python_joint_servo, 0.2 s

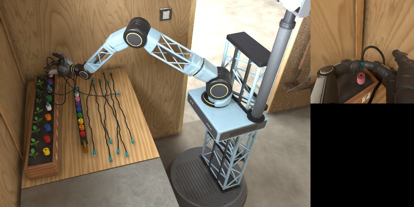R joints 28 55 -11 85 5 -42 96, 897 -616 1059, 77 -63 -11, -63 -78 0, 4, tips 0 -15 157, 30 94 177, 0 12 160, -30 95 177. Torso joints 513. Base. Camera 823 1014 2073, -28 -70 -66, -93 36 2
arm.servo_j([0.489, 0.955, -0.197, 1.484, 0.087, -0.739, 1.679])
arm.gripper.move(0.004)
arm.move_thumb(0.000, -0.015, 0.157)
arm.move_index(0.030, 0.094, 0.177)
arm.move_middle(0.000, 0.012, 0.160)
arm.move_ring(-0.030, 0.095, 0.177)
torso.move(0.513)
base.move(0.000, 0.000, 0.000)

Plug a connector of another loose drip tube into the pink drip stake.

arm.servo_j([0.486, 0.960, -0.200, 1.483, 0.098, -0.745, 1.674])
arm.gripper.move(0.000)
arm.move_thumb(0.000, 0.001, 0.147)
arm.move_index(0.030, 0.086, 0.180)
arm.move_middle(0.000, -0.015, 0.142)
arm.move_ring(-0.030, 0.089, 0.179)
